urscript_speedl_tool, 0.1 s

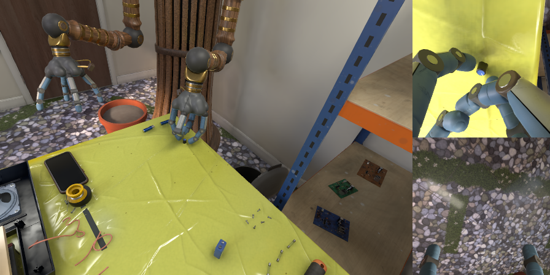R -505 531 787, 7 95 -30, -78 -14 -61, 195, tips 0 -110 179, 109 0 179, 0 109 179, -109 0 179. L -27 547 634, -10 95 -29, 30 31 90, 0, tips 0 -27 139, 22 0 179, 0 -34 124, -23 0 179. Camera 1331, 6 65 76, 100 -10 0

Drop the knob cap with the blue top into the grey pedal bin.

speedl(in_tool([0.000, 0.000, 0.000, 0.00, 0.00, 0.00]), a=5) # right
rq_move(0) # right
set_thumb([0.000, 0.000, 0.000]) # right
set_index([0.000, 0.000, 0.000]) # right
set_middle([0.000, 0.000, 0.000]) # right
set_ring([0.000, 0.000, 0.000]) # right
speedl(in_tool([0.005, 0.001, 0.007, 0.00, 0.00, 0.00]), a=5) # left
rq_move(255) # left
set_thumb([0.000, 0.000, 0.000]) # left
set_index([0.000, 0.000, 0.000]) # left
set_middle([0.000, 0.000, 0.000]) # left
set_ring([0.000, 0.000, 0.000]) # left
